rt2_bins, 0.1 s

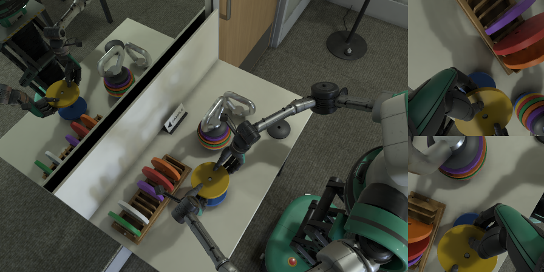R 521 153 140, 29 77 -57, -5 -59 -81, 12, tips 15 35 122, 22 63 126, 4 61 124, -13 59 122, -27 63 109. L 532 253 138, 9 -89 -44, -10 -45 89, 9, tips 15 -36 124, 21 -61 126, 4 -58 126, -13 -57 122, -26 -61 109. Base. Camera 264 560 1240, 29 -39 -87, -84 -55 -4

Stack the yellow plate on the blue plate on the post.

0 128 128 126 128 128 128 255 127 118 133 128 136 131 128 132 130 128 130 129 127 129 128 128 129 126 128 128 128 255 130 139 134 129 118 133 129 122 131 127 126 129 127 127 129 128 128 128
